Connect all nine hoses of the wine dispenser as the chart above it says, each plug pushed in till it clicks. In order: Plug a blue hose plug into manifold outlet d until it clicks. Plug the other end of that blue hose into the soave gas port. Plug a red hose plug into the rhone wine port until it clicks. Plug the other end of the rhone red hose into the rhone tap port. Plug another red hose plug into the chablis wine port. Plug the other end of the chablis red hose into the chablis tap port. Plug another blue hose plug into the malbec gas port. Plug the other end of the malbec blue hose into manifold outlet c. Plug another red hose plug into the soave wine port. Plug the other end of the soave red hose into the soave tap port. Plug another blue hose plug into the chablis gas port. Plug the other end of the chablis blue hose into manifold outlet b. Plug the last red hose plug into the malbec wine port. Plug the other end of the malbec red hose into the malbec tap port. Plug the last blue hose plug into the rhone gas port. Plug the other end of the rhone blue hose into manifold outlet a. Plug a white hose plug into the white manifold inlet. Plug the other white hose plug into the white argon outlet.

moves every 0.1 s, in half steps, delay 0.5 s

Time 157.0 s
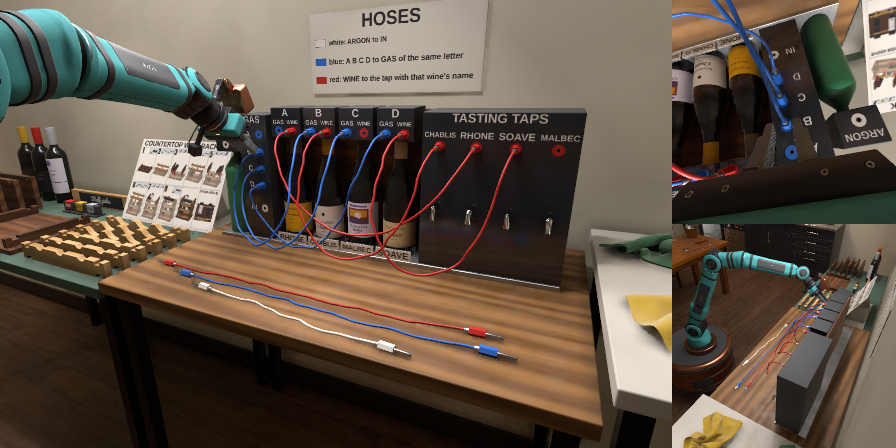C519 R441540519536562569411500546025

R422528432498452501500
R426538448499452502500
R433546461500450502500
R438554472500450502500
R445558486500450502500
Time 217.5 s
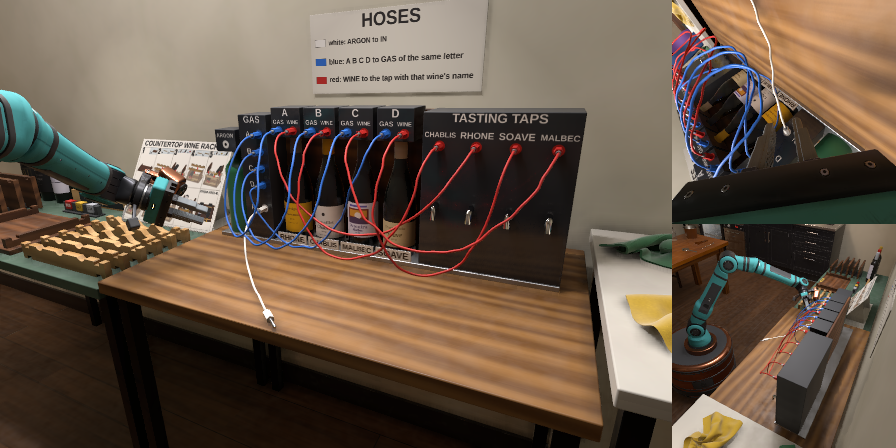C519 R414577499586545521450582529025

R501490435523538525500
R519494434522540518500
R534498438521544513500
R548500441520546507500
R557502440520548503500
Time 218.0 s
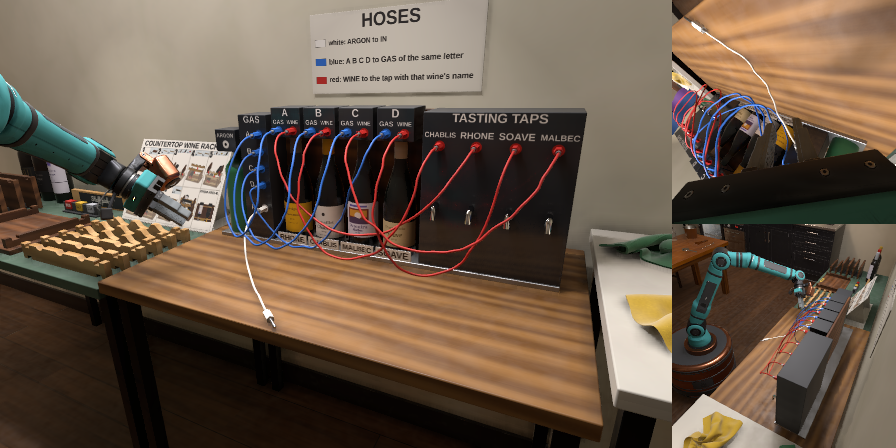C519 R408574486575565513439561550025

R562502441519548501500
R564502440517548498500
R565502440517548497500
R564502442517548494500
R563502440517548493500
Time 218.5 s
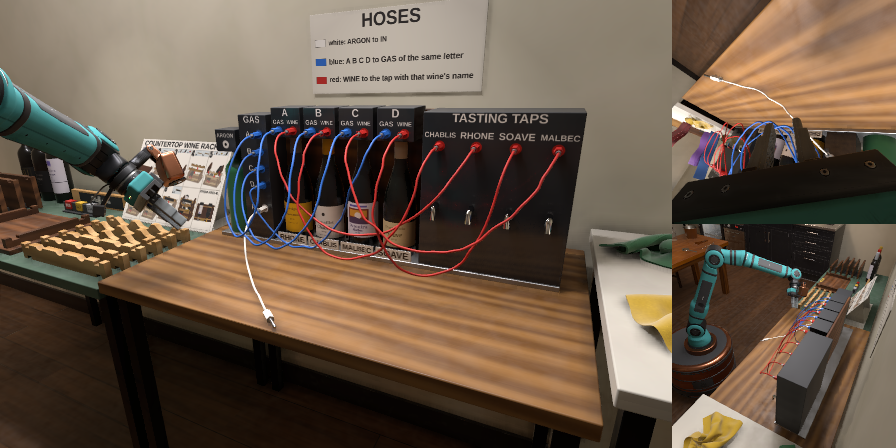C519 R411574473568573504449543575025

R563504441516548492500
R564504442516548490500
R566504440517548489500
R565504439516546490500
R565502439515546489500
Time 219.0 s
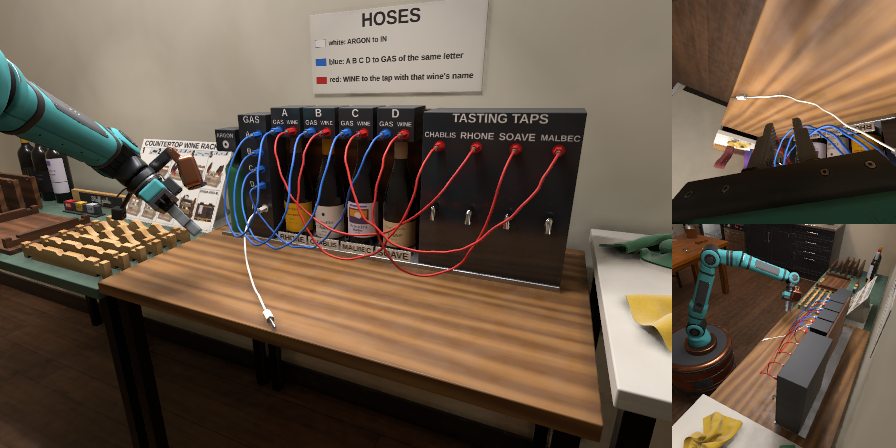C519 R424575462568573491478533592025

R565502440515546488500
R566504439514548485500
R565504440512548484500
R563506441511548484500
R559510445509548485500
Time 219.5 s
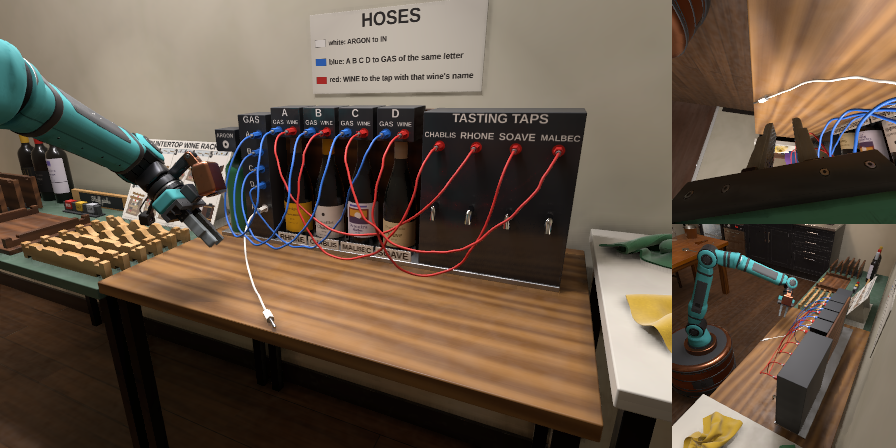C519 R438576449566570475515520597025

R555516448507548487500
R548524456505550488500
R542532462503550491500
R535542470502550493500
R529550476502550493500
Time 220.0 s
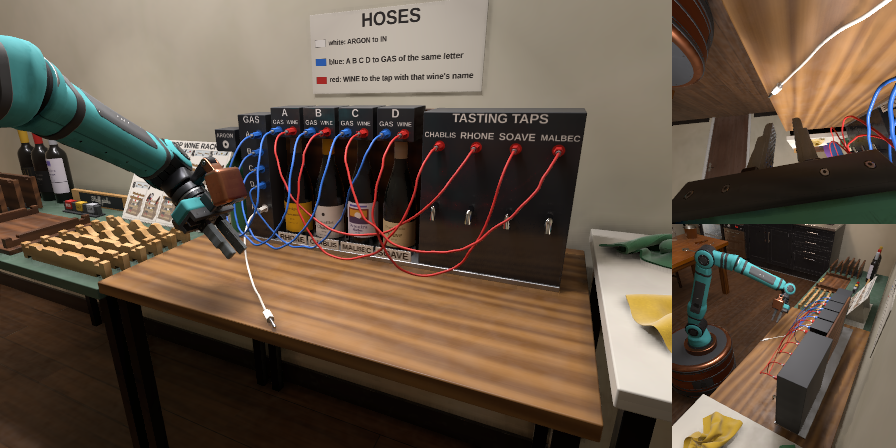C519 R450577438563568462544509589025

R521554481501550496500
R514554486500548497500
R510548490500540500500
R509538494499530502500
R505524496500520500500
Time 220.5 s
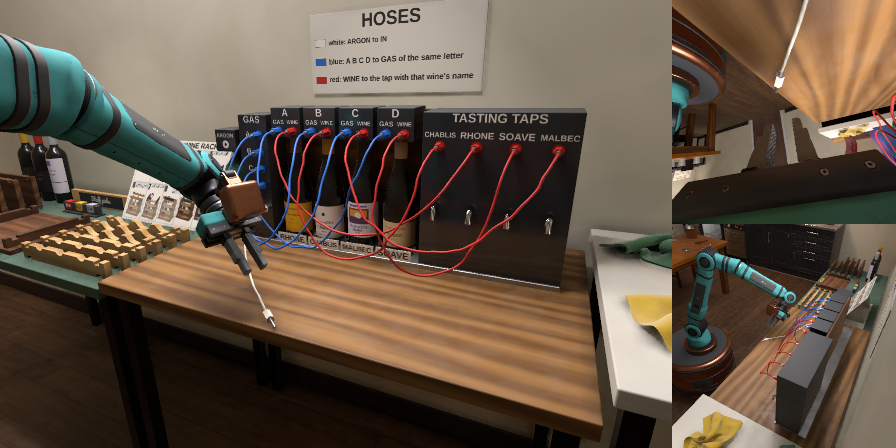C519 R459583430552565444572501569025

R504514497500512500500
hold
hold
hold
hold
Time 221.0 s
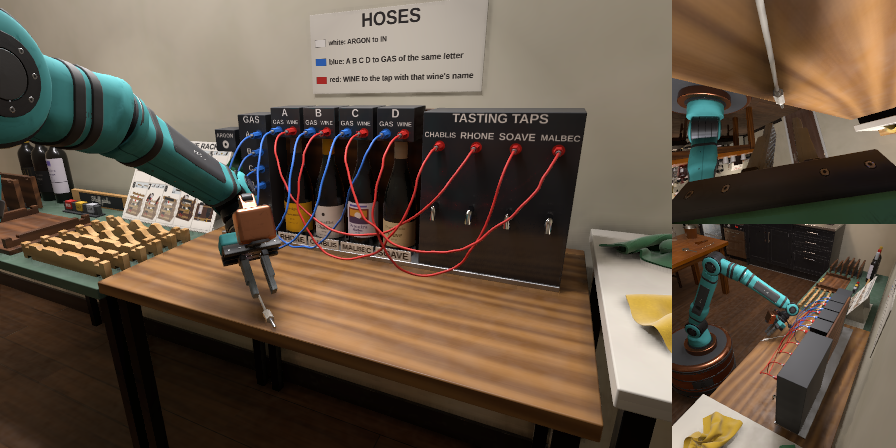C519 R462594427534564431590500544025

R499512497
R500528496501498503500
R500538496
R501538498
R501530498500498500500
R501524498
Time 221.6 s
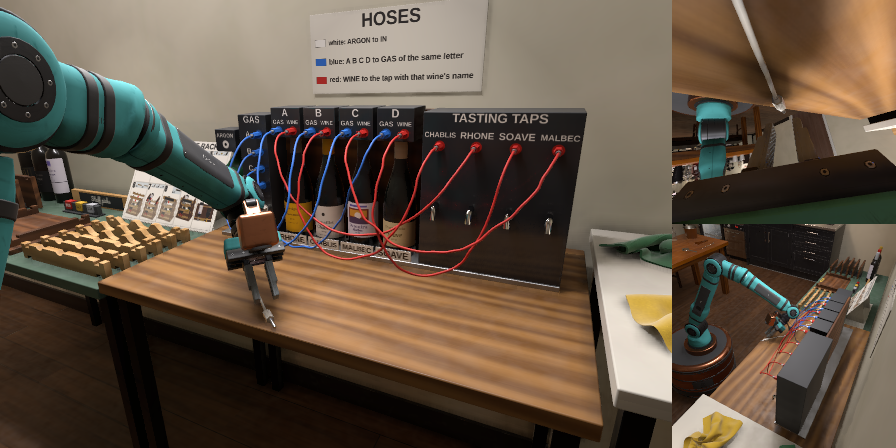C519 R463596427530564429592500539025

R499516497
hold
hold
hold
R501498498502500501475
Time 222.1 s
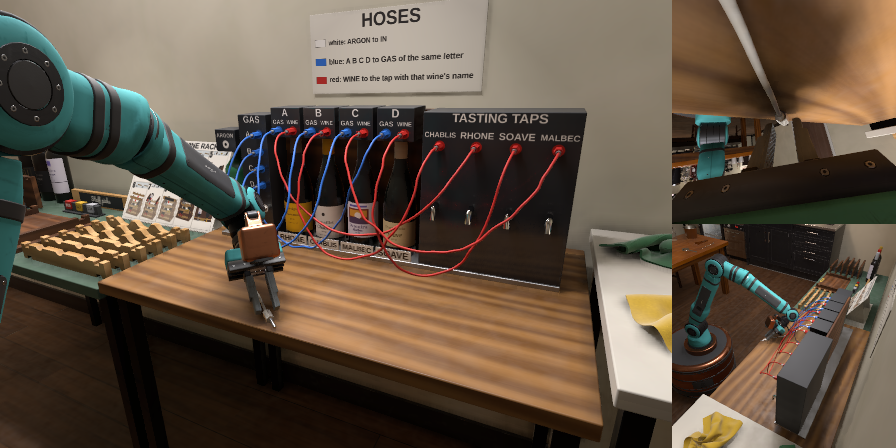C519 R463602427530564430592500540025

hold
hold
R501498498500500500500
R500482500
R499454502500498500500
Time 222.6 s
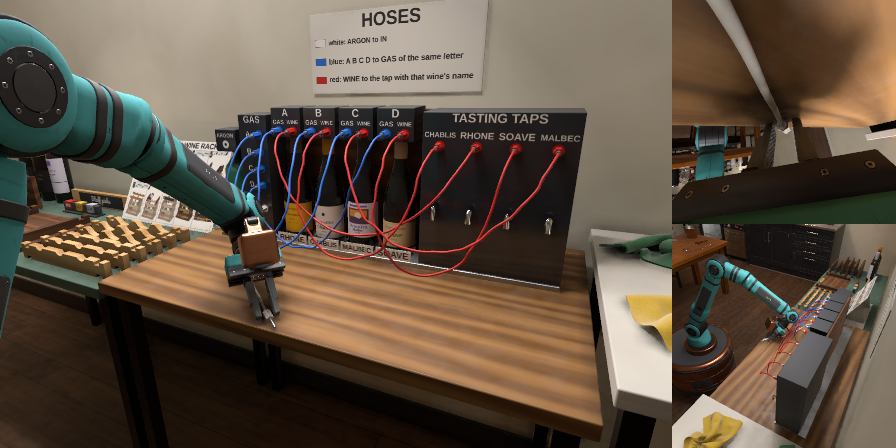C519 R463604427531564430592500540025

R495428507500488500500
R486414516500474500500
R480414528500462500500
R475422537500454500500
R475428539501452498500
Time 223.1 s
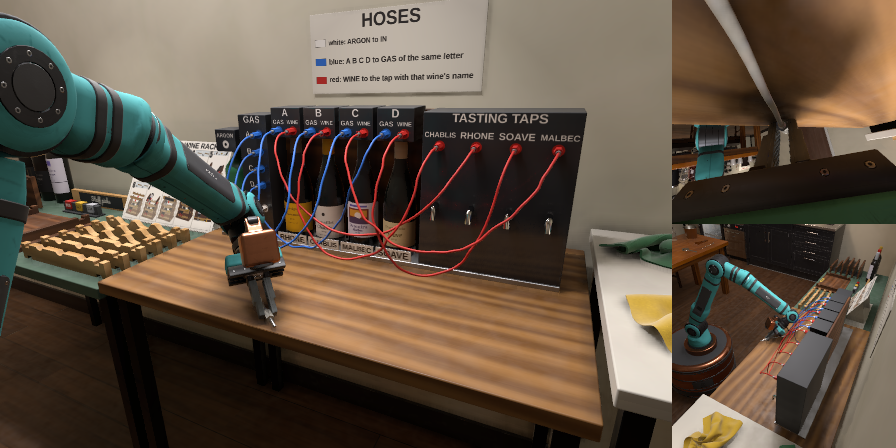C519 R463604427531564430591500540013

R472432539501450498500
R472432539501450498500
R473432540500450500500
R474432539500450500500
R474432540500450500500
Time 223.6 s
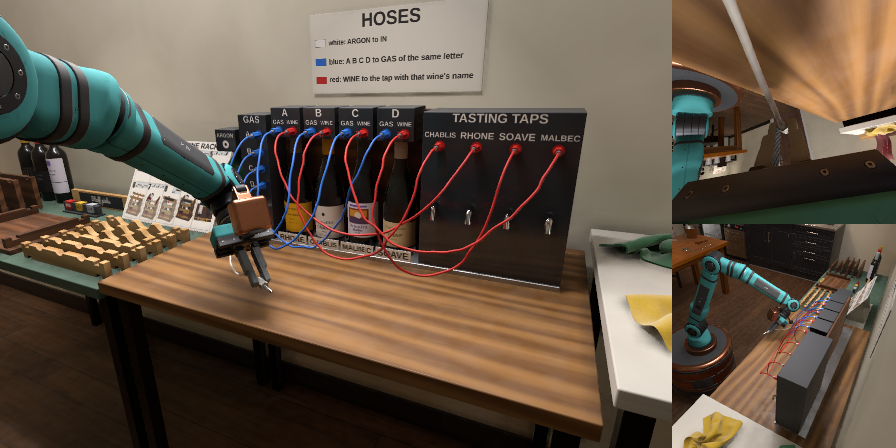C519 R460588432544565438581501558013

R471432541502450499500
R467434545502450499500
R459434550502448499500
R450436555502448499500
R443436564502448499500
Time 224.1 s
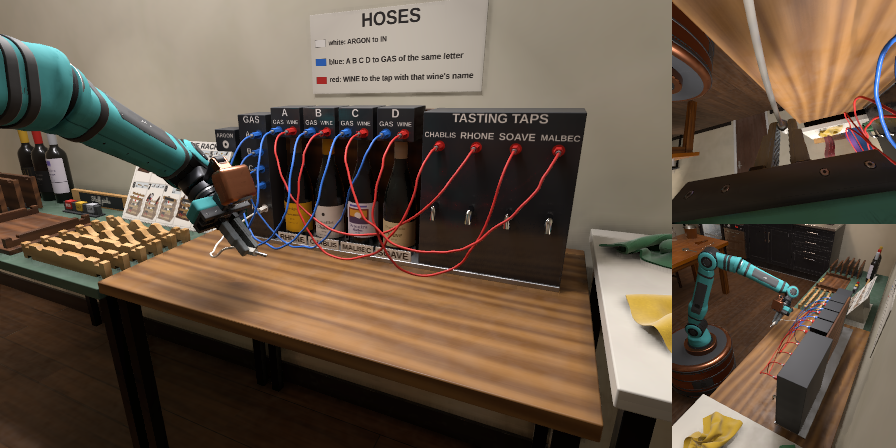C519 R454575440563564457556501583013

R435436571502450499500
R426438577500450500500
R420438580500450500500
R415440582500450500500
R414440584502448502500
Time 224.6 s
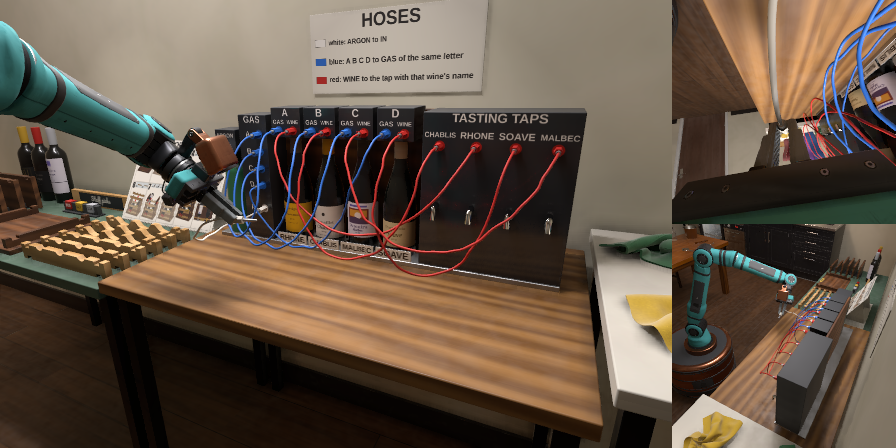C519 R445561452575564484520500598013

R416440586502448502500
R415440585502448502500
R420442587502450500500
R424448588502450501500
R438454592502450501500
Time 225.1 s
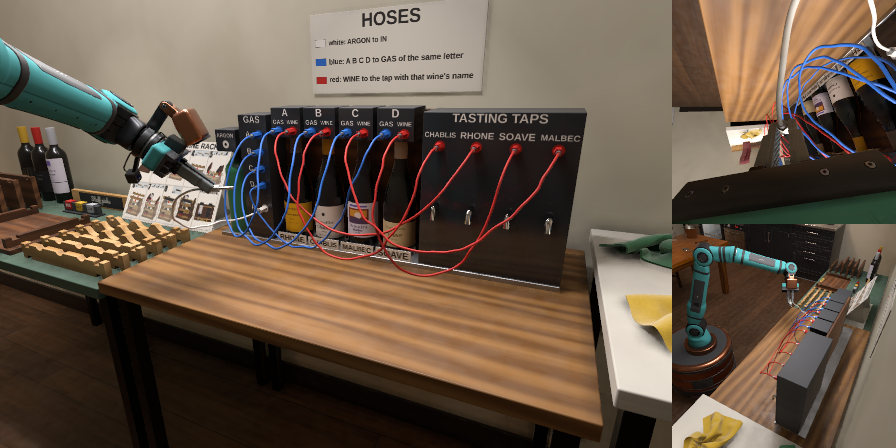C519 R429549468576564510486501599013

R452462597502452501500
R469474601502452501500
R484484605503454499500
R498494609503454500500
R511500610504456501500
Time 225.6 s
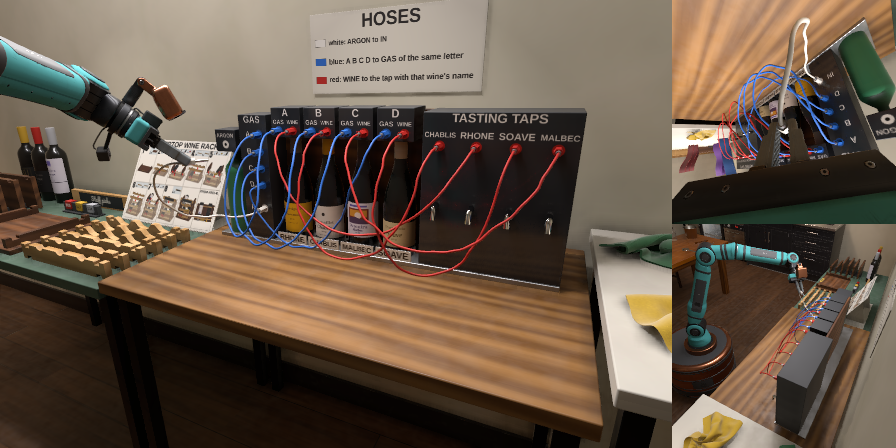C519 R413538486568564536453501588013

R521508612503458500500
R529512613503460500500
R531514602503464500500
R529512586503470500500
R522508562503476501500
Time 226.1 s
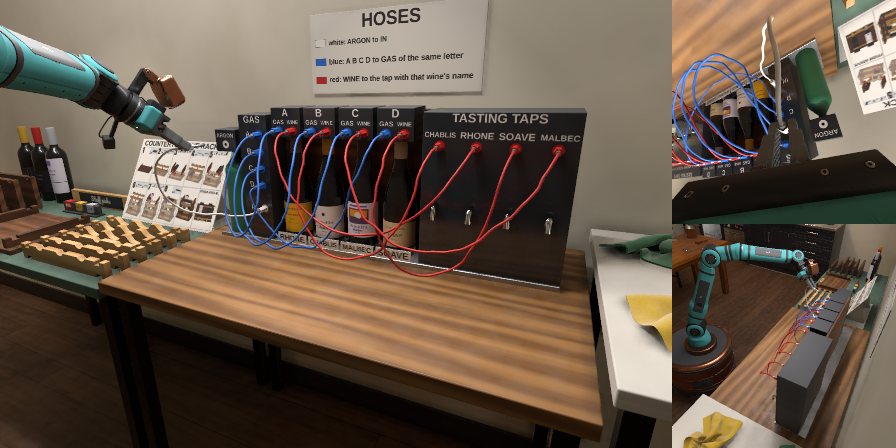C519 R409535505555564554429501571013

R515504540503484501500
R510502522
R507498510503496501500
hold
hold
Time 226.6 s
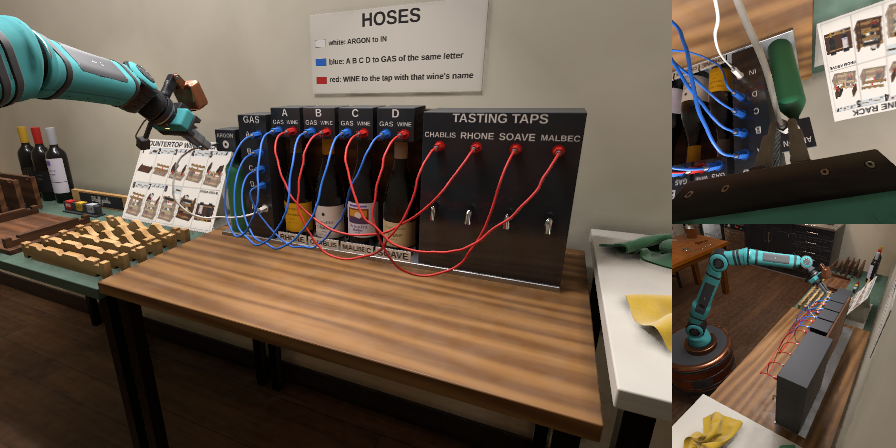C519 R413537526540564566414501551013

hold
hold
R503500505
R506504515
R510504524
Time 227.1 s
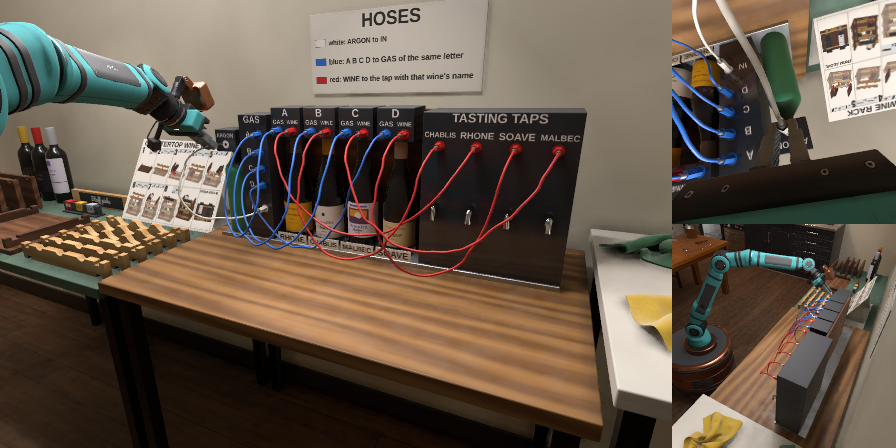C519 R415538531535563569411500546013

R513502529502500499500
R515498528
R516494528
R516496527
R517496529
R518496531
R518498531
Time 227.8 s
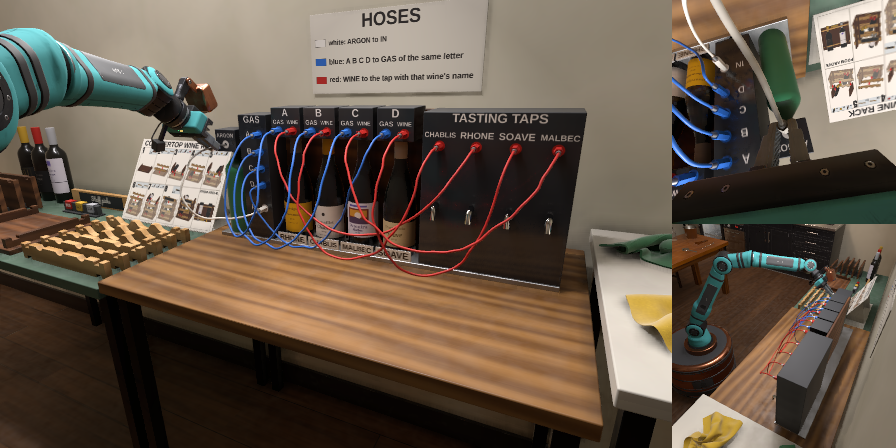C519 R416540534536563569411500546013

R515498524
R506498508
R503498501
hold
hold
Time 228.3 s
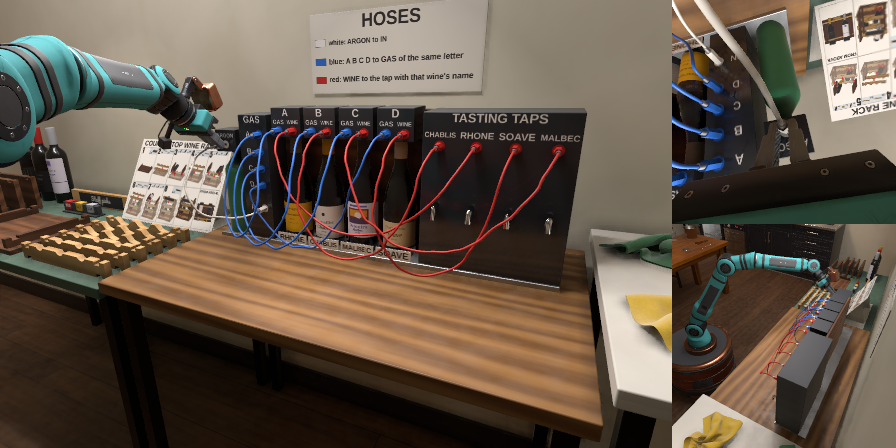C519 R418539539536564568411500546013

hold
R502498499
R501498497502500499512
hold
hold
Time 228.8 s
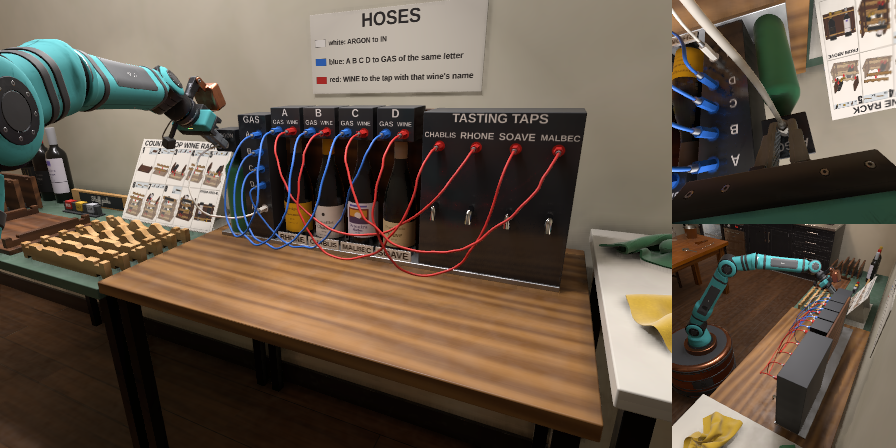C519 R419539541536563569411500546013

hold
R500494491
R492490480
R482482460498500501500
R467470432
R457462408
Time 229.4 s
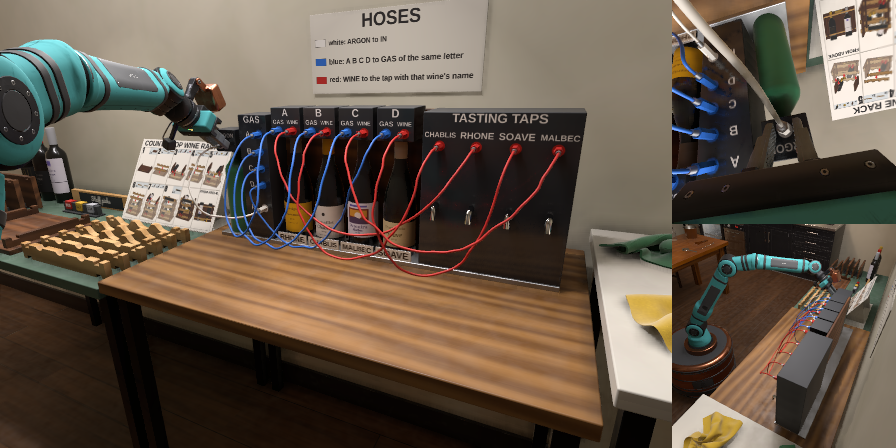C519 R419539541536562569411500546025

R452454390498500501500
R454452380
R464452374496500502500
R474450372
R488450369
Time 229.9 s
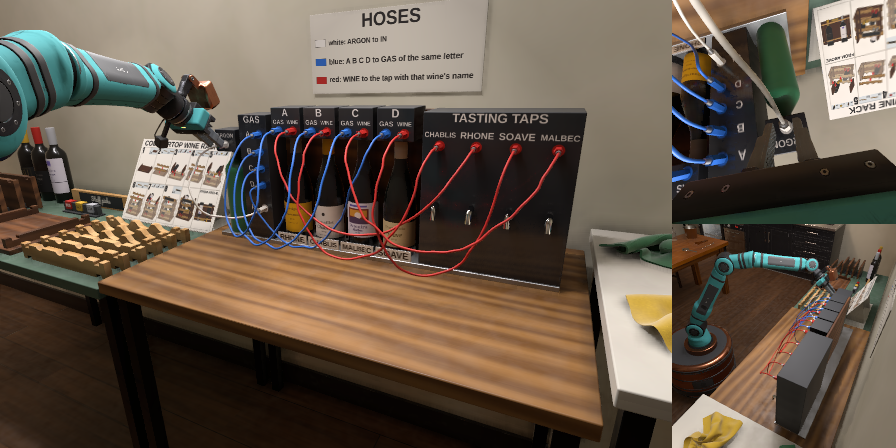C519 R416537534536563569411500546025

R500450369
R511450368
R515450368
R518450369
R518450369
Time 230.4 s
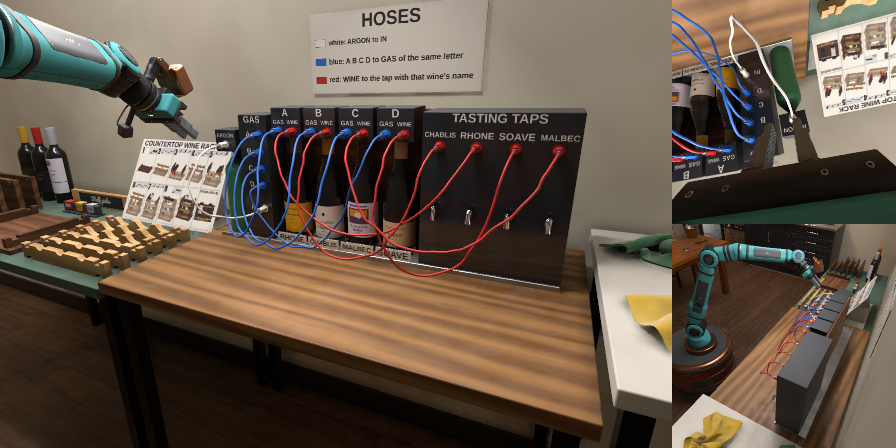C519 R408528510535564569411500546025

R518454378
R516458391
R513468415
R511476438
R506486463
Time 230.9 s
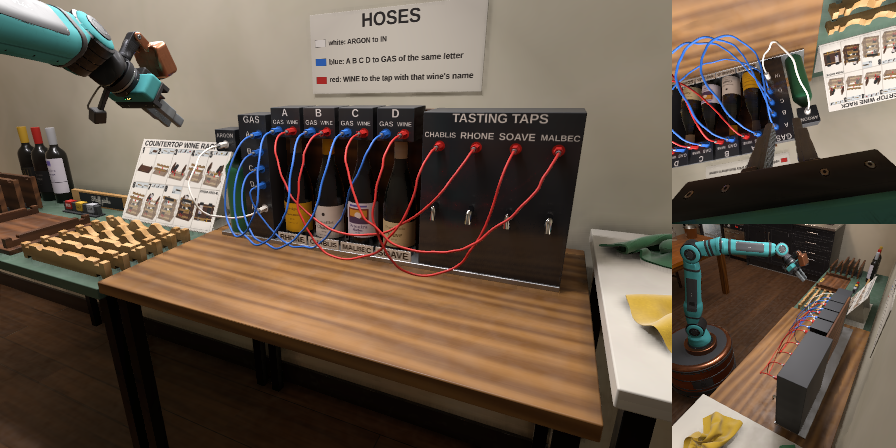C519 R410518484535564569411500546025

hold
R501496493
hold
hold
hold
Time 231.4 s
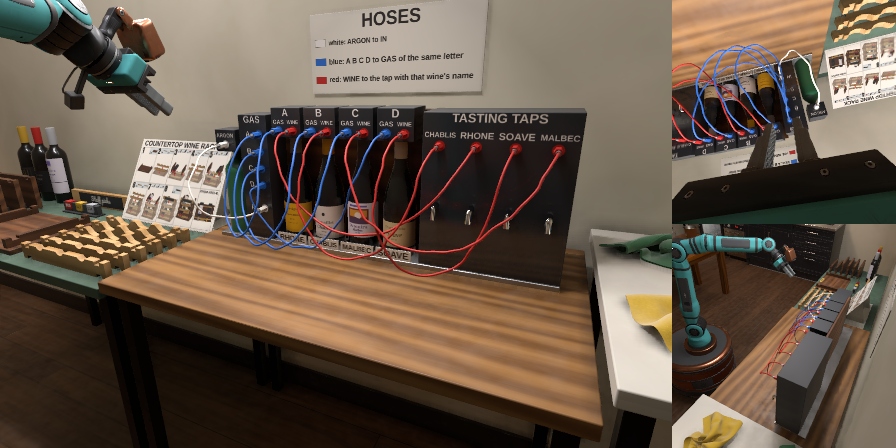C519 R413511466535564568411500546025

hold
R502496495
hold
hold
hold
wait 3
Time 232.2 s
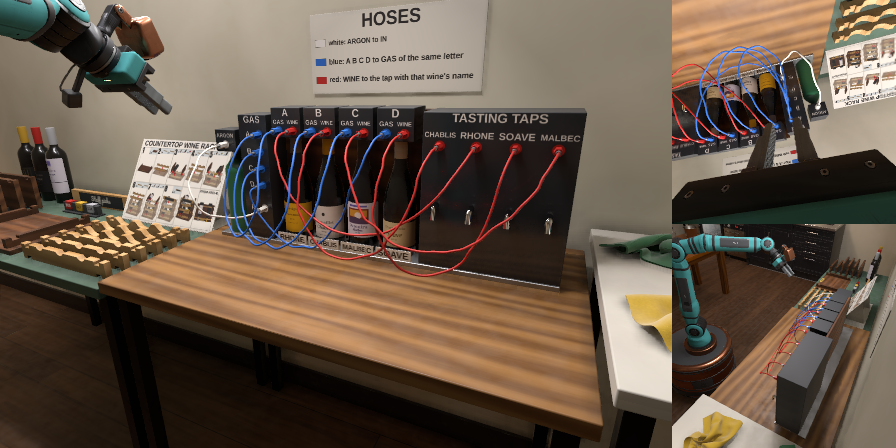C519 R413511465535564568411500546025

hold
hold
hold
hold
hold
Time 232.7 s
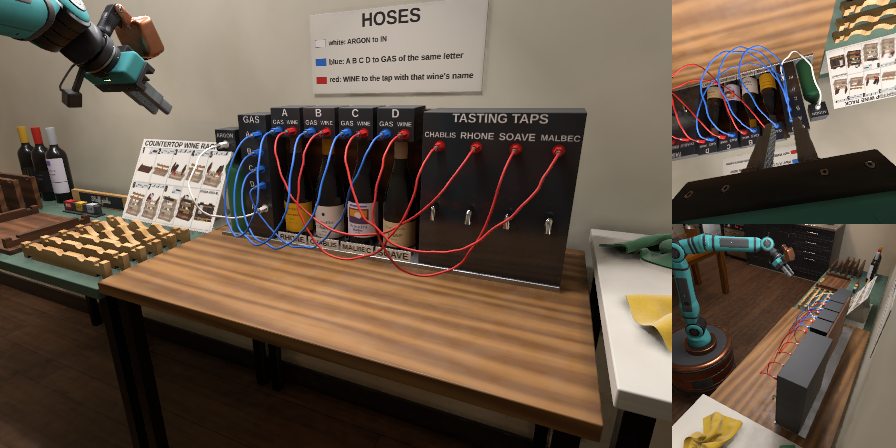C519 R413511464535564568411500546025

hold
hold
hold
hold
hold
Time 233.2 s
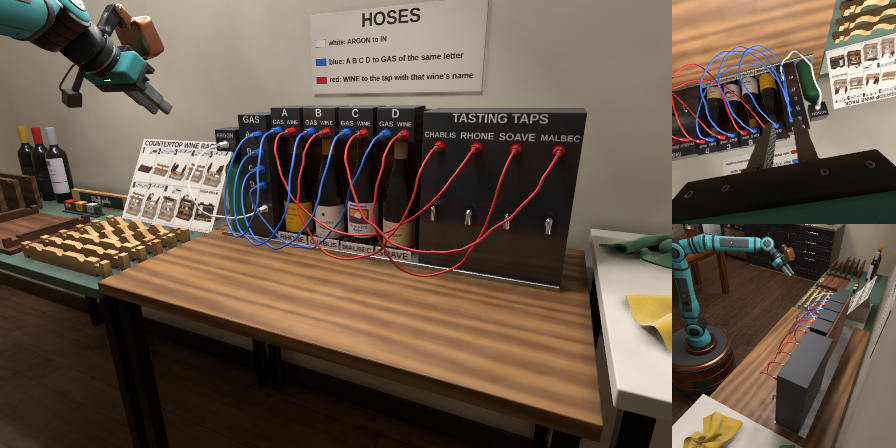C519 R413511464535564568411500546025

done
